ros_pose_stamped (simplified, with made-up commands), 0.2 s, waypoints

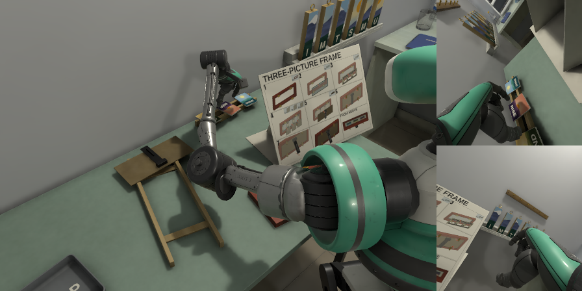R 573 -280 201, 49 31 -81, 81 19 56, 44, tips 15 6 124, 15 87 126, 6 43 74, -10 40 66, -21 39 59. L 686 290 84, 18 16 -97, -65 76 0, 41, tips 15 -8 124, 15 -85 125, 7 -44 74, -10 -40 66, -21 -39 60. Base. Camera -318 491 743, 75 -13 -64, -17 -99 0
right_pose: {position: {x: 0.5728, y: -0.2802, z: 0.2009}, orientation: {x: 0.570, y: 0.763, z: 0.286, w: 0.107}}
right_gripper: {position: 0.0439}
right_thumb: {thumb_x: 0.0150, thumb_y: 0.0063, thumb_z: 0.1245}
right_index: {index_x: 0.0151, index_y: 0.0872, index_z: 0.1256}
right_middle: {middle_x: 0.0063, middle_y: 0.0431, middle_z: 0.0739}
right_ring: {ring_x: -0.0096, ring_y: 0.0403, ring_z: 0.0656}
right_little: {little_x: -0.0214, little_y: 0.0391, little_z: 0.0592}
left_pose: {position: {x: 0.6857, y: 0.2905, z: 0.0836}, orientation: {x: -0.343, y: 0.931, z: 0.043, w: 0.114}}
left_gripper: {position: 0.0414}
left_thumb: {thumb_x: 0.0152, thumb_y: -0.0079, thumb_z: 0.1242}
left_index: {index_x: 0.0154, index_y: -0.0849, index_z: 0.1252}
left_middle: {middle_x: 0.0066, middle_y: -0.0437, middle_z: 0.0743}
left_ring: {ring_x: -0.0098, ring_y: -0.0398, ring_z: 0.0659}
left_little: {little_x: -0.0211, little_y: -0.0387, little_z: 0.0598}
base: {forward: 0.0000, left: 0.0000, turn_left: 0.000}

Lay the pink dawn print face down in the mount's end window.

right_pose: {position: {x: 0.5731, y: -0.2802, z: 0.2001}, orientation: {x: 0.570, y: 0.763, z: 0.286, w: 0.106}}
right_gripper: {position: 0.0437}
right_thumb: {thumb_x: 0.0151, thumb_y: 0.0067, thumb_z: 0.1244}
right_index: {index_x: 0.0151, index_y: 0.0873, index_z: 0.1256}
right_middle: {middle_x: 0.0063, middle_y: 0.0431, middle_z: 0.0740}
right_ring: {ring_x: -0.0096, ring_y: 0.0397, ring_z: 0.0648}
right_little: {little_x: -0.0212, little_y: 0.0390, little_z: 0.0592}
left_pose: {position: {x: 0.7121, y: 0.2868, z: 0.0784}, orientation: {x: -0.349, y: 0.925, z: 0.057, w: 0.135}}
left_index: {index_x: 0.0154, index_y: -0.0851, index_z: 0.1252}
left_middle: {middle_x: 0.0066, middle_y: -0.0437, middle_z: 0.0744}
left_ring: {ring_x: -0.0099, ring_y: -0.0399, ring_z: 0.0659}
left_little: {little_x: -0.0208, little_y: -0.0387, little_z: 0.0598}
base: {forward: 0.0000, left: -0.0001, turn_left: 0.000}
